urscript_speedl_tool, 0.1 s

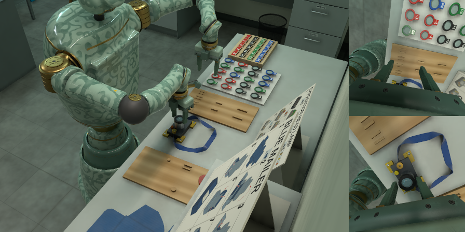R 5 976 1047, 0 100 0, 71 0 -70, 50. L 131 897 1263, 0 100 0, 86 0 -50, 68. Base. Camera 1049, -1 68 73, 100 2 0

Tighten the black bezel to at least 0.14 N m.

speedl(in_tool([0.002, 0.003, 0.002, -0.02, -0.03, -2.08]), a=5) # right
rq_move(139) # right
speedl(in_tool([0.000, 0.000, 0.000, 0.00, 0.00, 0.00]), a=5) # left
rq_move(98) # left
set_base([0.000, 0.000, 0.00])
